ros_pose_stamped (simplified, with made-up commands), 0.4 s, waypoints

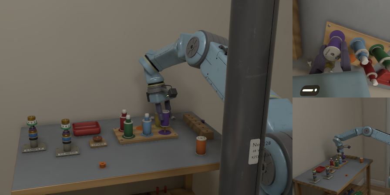R 708 30 878, -22 -13 -97, -49 87 0, 32. Base. Camera -416 413 1297, 92 -27 -28, -28 -96 0
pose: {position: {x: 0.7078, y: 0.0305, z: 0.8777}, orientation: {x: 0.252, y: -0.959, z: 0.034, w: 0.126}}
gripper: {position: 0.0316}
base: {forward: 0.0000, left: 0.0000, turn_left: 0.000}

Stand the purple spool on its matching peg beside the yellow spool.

pose: {position: {x: 0.7077, y: 0.0304, z: 0.8538}, orientation: {x: 0.252, y: -0.959, z: 0.035, w: 0.125}}
gripper: {position: 0.0262}
